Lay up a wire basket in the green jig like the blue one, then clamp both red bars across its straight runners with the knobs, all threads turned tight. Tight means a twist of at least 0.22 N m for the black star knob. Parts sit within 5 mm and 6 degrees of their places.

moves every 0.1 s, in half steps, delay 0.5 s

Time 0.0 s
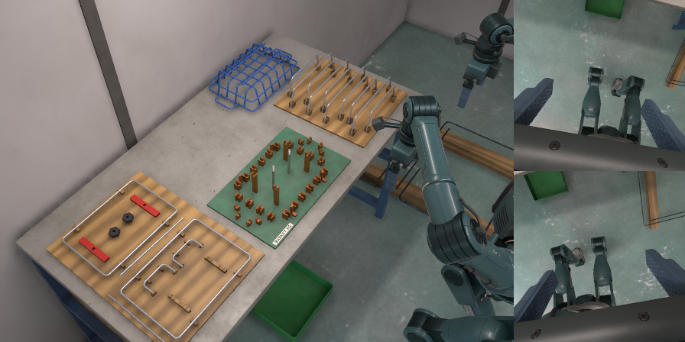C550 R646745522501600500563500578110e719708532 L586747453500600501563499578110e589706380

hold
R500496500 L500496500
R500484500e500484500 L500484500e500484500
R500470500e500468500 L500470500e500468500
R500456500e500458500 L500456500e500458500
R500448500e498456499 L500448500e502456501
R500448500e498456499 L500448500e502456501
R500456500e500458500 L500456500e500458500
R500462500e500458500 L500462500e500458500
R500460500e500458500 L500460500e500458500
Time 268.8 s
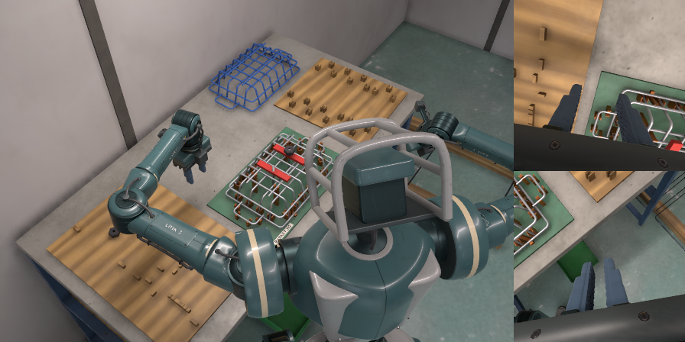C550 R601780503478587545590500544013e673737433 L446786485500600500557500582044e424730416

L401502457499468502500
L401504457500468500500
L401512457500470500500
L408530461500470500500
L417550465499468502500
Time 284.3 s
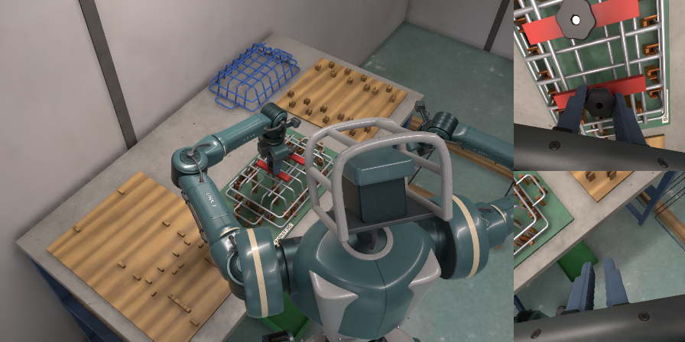C550 R601780503478587545590500544013e673736433 L505794500500600500543500410032e455730446

L500500500500612500500
L500500500500612500500
L500500500500610500500
L500498500500612500500
L500498500500612500500e500498500
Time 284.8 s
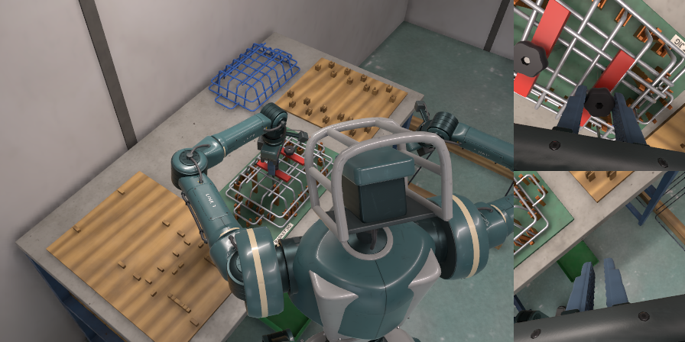C550 R601780503478587545590500544013e673736433 L505794500500600500453500412032e455731446

L500498500500612500500
L500498500500610500500
L500498500500610500500
L500498500500612500500
L500498500500612500500
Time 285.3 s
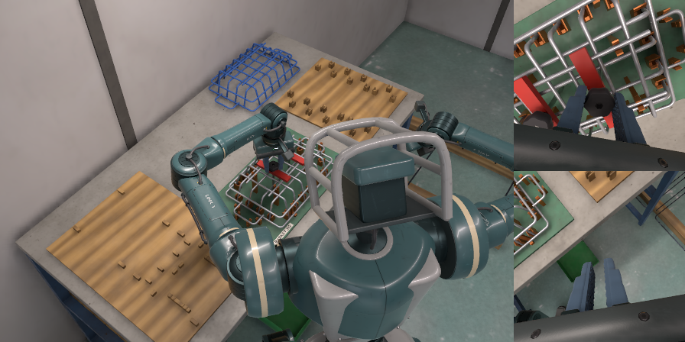C550 R601780503478587545590500544013e673736433 L505795500500600500400500495032e455732446

L500498500500612500500
L500498500500612500500
L500498500500610500500
L500498500500610500500
L500498500500612500500
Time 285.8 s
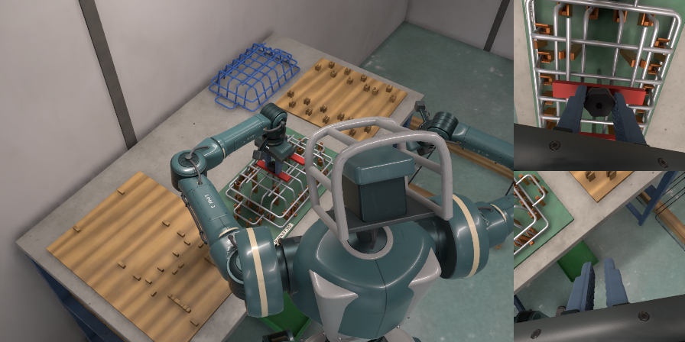C550 R601780503478587545590500544013e673736433 L505795500500600500436499577032e454732446

L499498502500612500500
Re499500502 L499498502500612500500e502494501
L499498502500612500500
L500498500500612500500
L500498500500610500500
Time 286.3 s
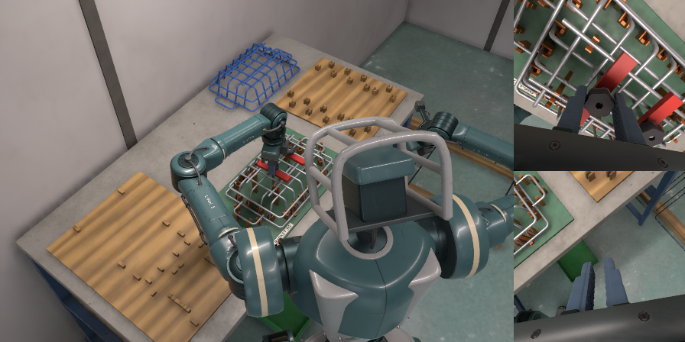C550 R601780503478587545590500544013e673736433 L505795500500600501532500595032e454733446

L500498500500610500500
L499498502500612500500
L499498502500604500500
L499498502500566500500
hold
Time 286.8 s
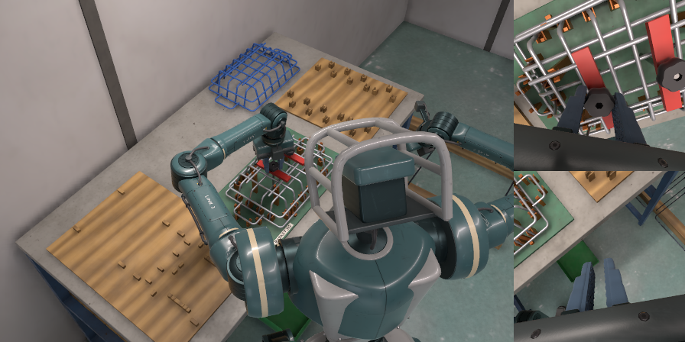C550 R601780503478587545590500544013e673736433 L505795500500600500599500511032e455733446

hold
hold
L499498502500500500510
L499498502500500500509
hold
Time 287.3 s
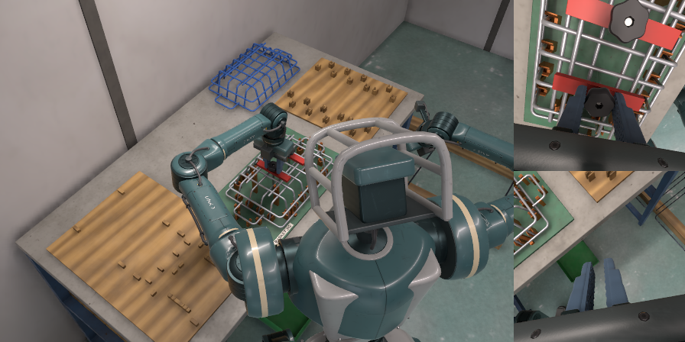C550 R601780503478587545590500544013e673736433 L505795500500600500583500444032e455734446

L501500498
L501500498500474500500
L500500500500430500500
L500500500500400500500
L500500500500390500500e500494500
L498500499500390500500
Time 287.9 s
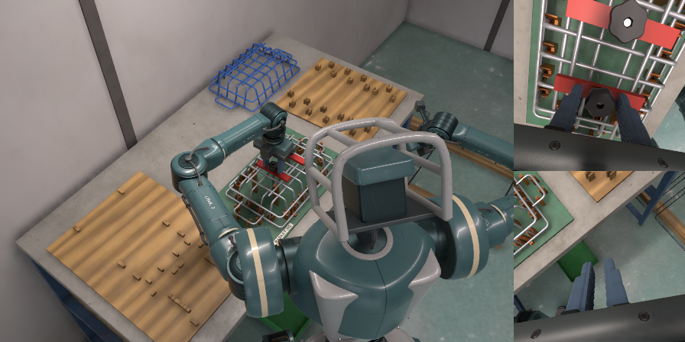C550 R601780503478587545590500544013e673736433 L505794501500600500582500443042e455734446

L498500499500390500500
L498502499500388500500
L500500500500388500500
L501500498500388500500
L501500498500390500500
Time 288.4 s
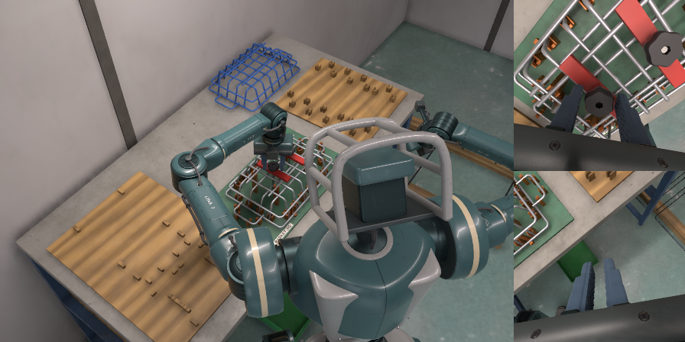C550 R601780503478587545590500544013e673735433 L505794501500600501599500514041e455733446

Re502500501 L500500500500390500500e500492500
L500500500500388500500
L501500498500388500500
L501500498500390500500
L500500500500388500500
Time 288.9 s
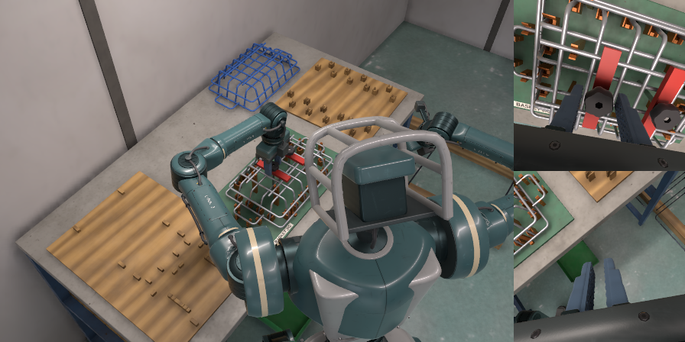C550 R601780503478587545590500544013e673735433 L505794500500600500539500592041e454733446

L500500500500388500500
L502500501502390501500
L502500501502390501500
L500500500500388500500
L500500500500388500500e502494501
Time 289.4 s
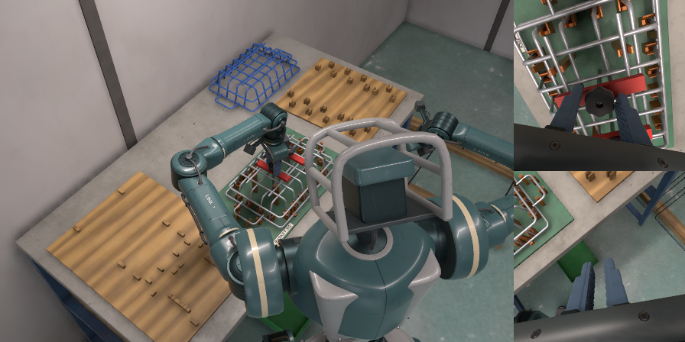C550 R601780503478587545590500544013e673735433 L505794500500600500450500587041e455732446

Re498508499 L500500500500388500500
L502500501500390500500
L500500500500388500500
L499498502500388500500
L500500500500388500500e502492501
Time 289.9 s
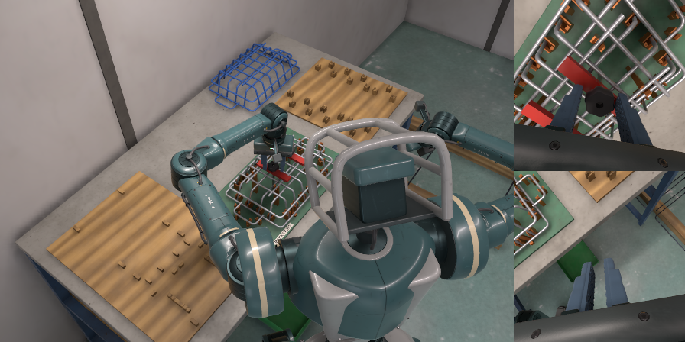C550 R601780503478587545590500544013e673735433 L505794500499600500400500492041e455732446

L500500500500390500500
L500500500500390500500
L499500502500388500500
L499500502500412500500
L500500500500458500500
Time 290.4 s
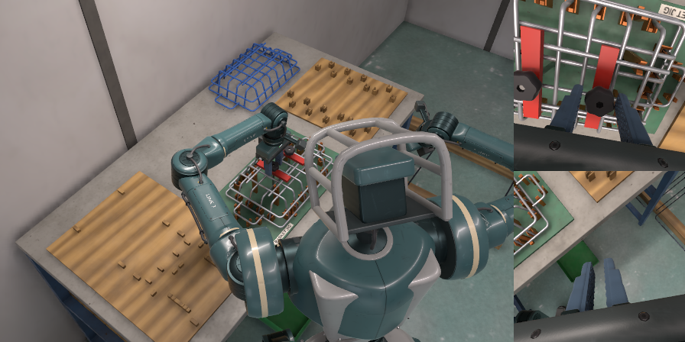C550 R601780503478587545590500544013e673736433 L505794500499600500447500415041e455731446

hold
hold
L500500500500500500460
hold
hold
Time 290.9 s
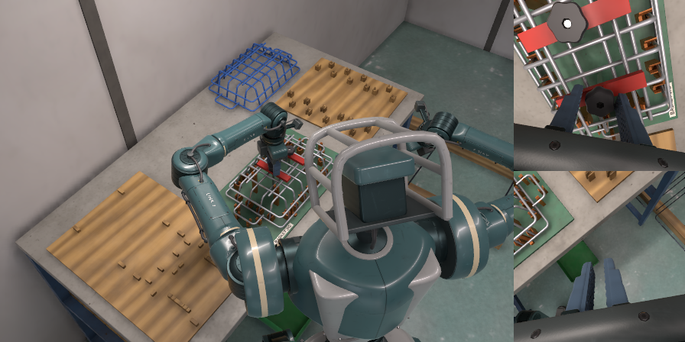C550 R601780503478587545590500544013e673736433 L505794500500600500542500409041e455730446

hold
L499500502502508501500
L499500502502546501500
L500500500500586500500
L500500500500606500500
